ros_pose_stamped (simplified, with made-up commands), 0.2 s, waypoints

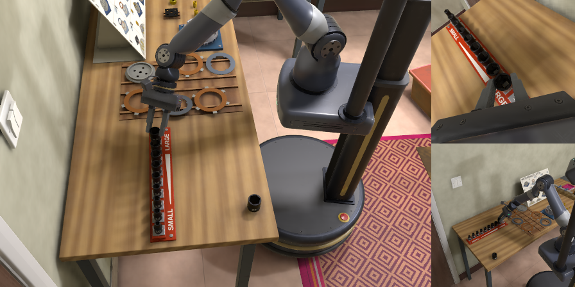R 551 318 67, 14 64 -75, 98 -21 1, 32. Base. Camera 280 1109 1045, 7 -61 -79, -99 -12 1
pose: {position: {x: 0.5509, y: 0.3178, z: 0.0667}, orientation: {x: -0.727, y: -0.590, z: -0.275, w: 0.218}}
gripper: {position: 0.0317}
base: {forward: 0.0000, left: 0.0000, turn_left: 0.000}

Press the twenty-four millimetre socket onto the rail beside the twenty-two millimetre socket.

pose: {position: {x: 0.5504, y: 0.3178, z: 0.0551}, orientation: {x: -0.729, y: -0.591, z: -0.270, w: 0.214}}
gripper: {position: 0.0000}
base: {forward: -0.0002, left: 0.0000, turn_left: 0.000}
